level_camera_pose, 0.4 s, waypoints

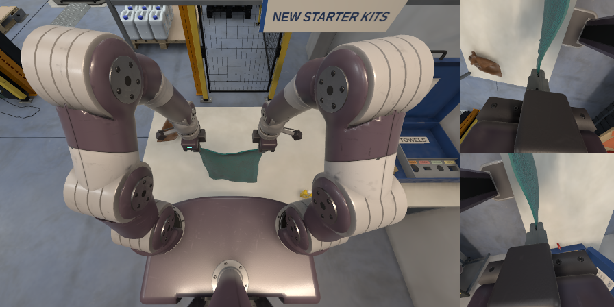R 119 602 337, -1 100 6, 0 -6 100, 2. L -126 601 340, 2 100 8, 1 8 -100, 3. Base. Head 0 62. Camera 1830, 0 88 47, 100 0 0
R530650334499600506500494600002 L469650335502600508501508400003 B500500500 E500500

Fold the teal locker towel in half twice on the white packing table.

R530652321500600501499499600000 L468652322501600502500502400000
